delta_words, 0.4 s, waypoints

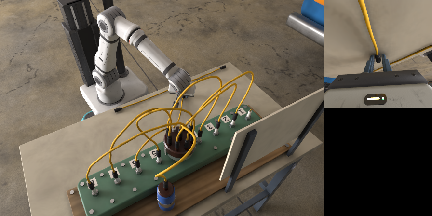R 78 851 817, 12 87 47, -97 0 25, 22. Base. Camera 867, -2 76 65, 100 3 0

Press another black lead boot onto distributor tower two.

R right 0 close 22 B500500500
